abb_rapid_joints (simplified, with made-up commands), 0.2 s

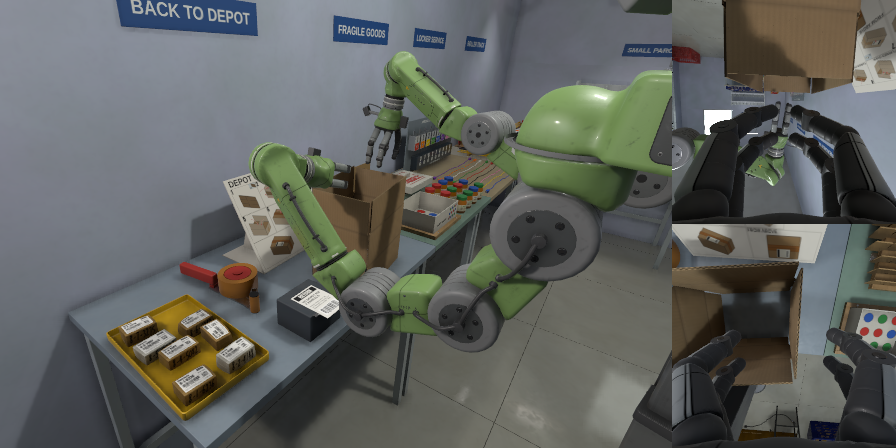R joints -4 74 29 19 64 -149 135, 713 -137 331, 13 6 -99, 38 -93 0, 95, tips 19 -56 146, 18 56 146, -18 56 147, -18 -56 146. L joints 18 23 34 82 119 -126 -87, 607 119 345, 36 -88 -31, 92 38 -1, 13, tips 18 14 147, 18 -14 147, -18 -14 147, -18 14 146. Torso joints 647. Base. Camera -86 664 614, 71 -56 -41, -61 -79 3
T_ROB_R: MoveAbsJ [-4.4,73.6,28.7,18.7,64.1,-149.3,134.7], v10, fine, tool0;
T_ROB_R: g_MoveTo 95.3;
T_ROB_R: Set_thumb [18.5,-55.8,146.4];
T_ROB_R: Set_index [18.4,55.5,146.3];
T_ROB_R: Set_middle [-18.4,56.4,146.6];
T_ROB_R: Set_ring [-18.4,-56.2,146.2];
T_ROB_L: MoveAbsJ [18.2,23.5,33.9,81.9,119.2,-125.9,-86.8], v10, fine, tool0;
T_ROB_L: g_MoveTo 12.8;
T_ROB_L: Set_thumb [18.5,14.4,146.8];
T_ROB_L: Set_index [18.4,-14.5,146.8];
T_ROB_L: Set_middle [-18.4,-14.4,146.6];
T_ROB_L: Set_ring [-18.4,14.2,146.4];
Set_torso [646.8];
Set_base [0.0,0.0,0.0];

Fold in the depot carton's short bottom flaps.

T_ROB_R: MoveAbsJ [-5.2,66.1,32.6,21.1,62.8,-148.0,134.2], v200, fine, tool0;
T_ROB_R: g_MoveTo 95.6;
T_ROB_R: Set_thumb [18.5,-55.9,146.4];
T_ROB_R: Set_index [18.4,55.8,146.1];
T_ROB_R: Set_middle [-18.4,56.6,146.4];
T_ROB_R: Set_ring [-18.4,-56.2,146.3];
T_ROB_L: MoveAbsJ [17.0,20.3,31.1,83.3,115.6,-122.7,-93.2], v200, fine, tool0;
T_ROB_L: g_MoveTo 3.3;
T_ROB_L: Set_thumb [18.5,9.2,146.8];
T_ROB_L: Set_index [18.4,-9.4,146.8];
T_ROB_L: Set_middle [-18.4,-9.4,146.6];
T_ROB_L: Set_ring [-18.4,10.2,146.3];
Set_base [0.1,-0.1,0.0];
